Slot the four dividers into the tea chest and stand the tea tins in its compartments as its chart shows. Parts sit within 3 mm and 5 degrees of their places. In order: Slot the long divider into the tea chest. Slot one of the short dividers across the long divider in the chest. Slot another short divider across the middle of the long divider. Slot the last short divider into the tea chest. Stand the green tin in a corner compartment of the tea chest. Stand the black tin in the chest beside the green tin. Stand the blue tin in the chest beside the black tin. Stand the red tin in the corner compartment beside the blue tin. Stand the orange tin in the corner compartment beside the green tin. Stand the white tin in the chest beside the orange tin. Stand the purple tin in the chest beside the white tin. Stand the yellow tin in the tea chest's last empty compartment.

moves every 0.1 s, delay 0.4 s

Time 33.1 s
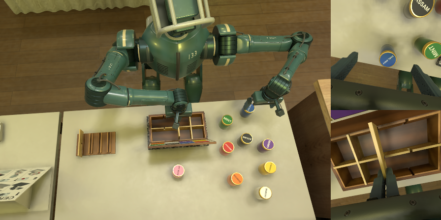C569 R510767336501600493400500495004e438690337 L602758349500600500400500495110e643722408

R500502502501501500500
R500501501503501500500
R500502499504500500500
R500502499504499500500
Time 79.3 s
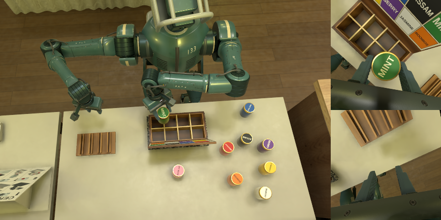C569 R415758345500600500402500519039e374725404 L494745336520594472418500442051e558692346

hold
hold
hold
L496503490
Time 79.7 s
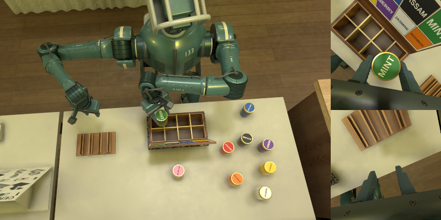C569 R414758342500600500402500518039e371725401 L492745334520594472419500442051e556692344

L493507480
L491511476
L491514477
L494516483
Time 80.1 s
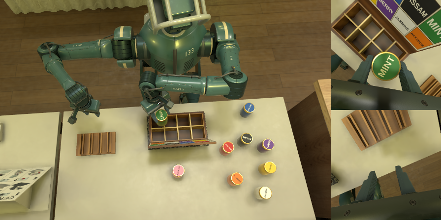C569 R414758342500600500402500518039e372725401 L492745333520594472419500442051e556692344

L496516491500499500500
L498510496
hold
hold
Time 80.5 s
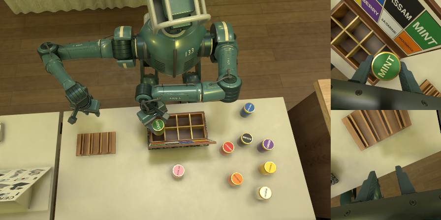C569 R414758342500600500402500518039e371725401 L488751323520594473419501442051e552696343

hold
hold
L501508501
L501517501
L500522500
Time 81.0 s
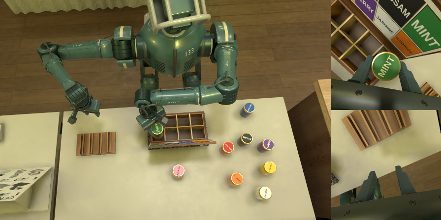C569 R414758342500600500402500518039e371725401 L487754322521594473419501441051e551699342

L500523500
L500523500e499507498
L500523500
L500520500
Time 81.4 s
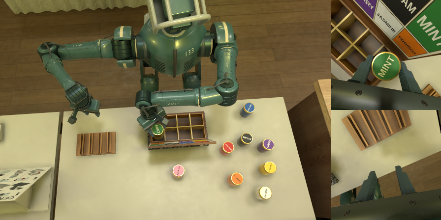C569 R414758342500600500402500518039e371725401 L488759322521594473419501441051e551700341

L500515500
L500508500
hold
L500500500
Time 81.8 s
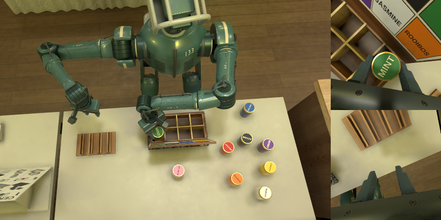C569 R414758342500600500402500518039e371725401 L488769322521594473419501441051e551704340

hold
L500500500500500500510
hold
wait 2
L500498500
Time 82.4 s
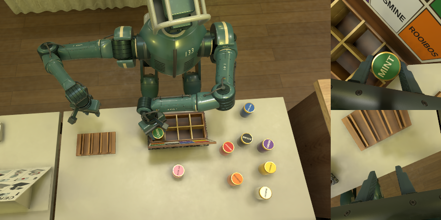C569 R414758342500600500402500518039e371725401 L488773322520594473419501441051e550707339

L501485500
L505473501500500500507
L521474502
L538481503500498500511
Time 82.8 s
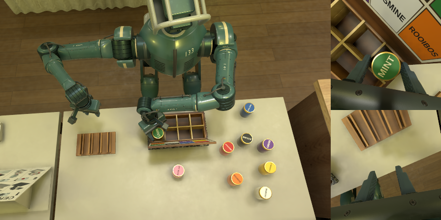C569 R414758342500600500402500518039e371725401 L488773322520594473419501441061e550707339

L549489504500497500500e546489503
L551495505500497500503e548492506
L551498505500497500500e548497508
L552500505501497499500e548500510
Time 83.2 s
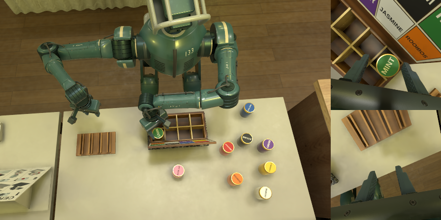C569 R414758342500600500402500518039e371725401 L492764322520594472419500441068e555702340

L552501505501497499500e548500514
L551502504500497500500
L551502504500496500500
L552502504500496499500
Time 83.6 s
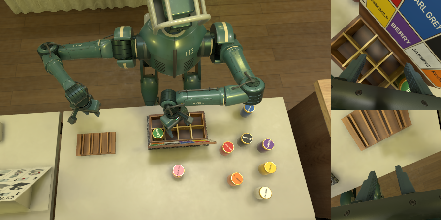C569 R414758342500600500402500518039e371725401 L514761324521594473422500438078e577699342

L552502503500497499500
L551501502501497500500
L551502500501497500500e538508534
L551502498500497499500
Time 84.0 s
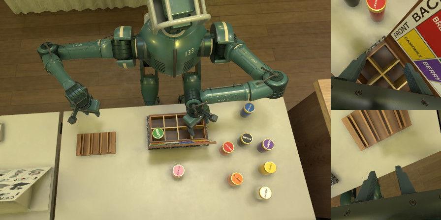C569 R414758342500600500402500518039e371725401 L537761325522594474425500434078e599701349

L550502494500497499500
L550504490500497500500
L548507484500496500500
L543510481
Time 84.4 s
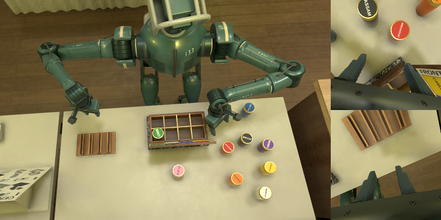C569 R414758342500600500402500518039e371725401 L560762326523594476428500431078e618705363

L530516484500498499500
L518519491
L507512496
hold
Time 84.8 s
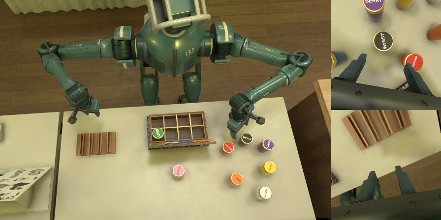C569 R414758342500600500402500518039e371725401 L582764321525594477432500427078e630711377

hold
L500500500
hold
L500505500500500500497e500499500
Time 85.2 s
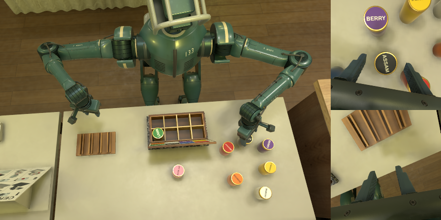C569 R414758342500600500402500518039e371725401 L591770316526594477433501426078e632715379

L499514499e500500499
L499519499500500501493
L499518500
L500513500
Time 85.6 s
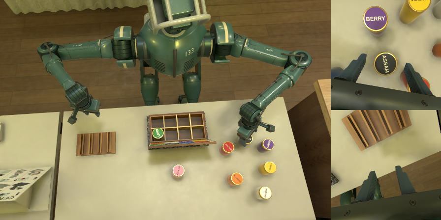C569 R414758342500600500402500518039e371725401 L591771316526594477433500426077e632715379

hold
L500501500
L500500500500500500477
hold
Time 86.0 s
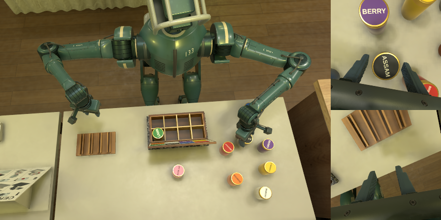C569 R414758342500600500402500518039e371725401 L591778316525594477433500426068e632716379

hold
hold
hold
L500500500500500500492
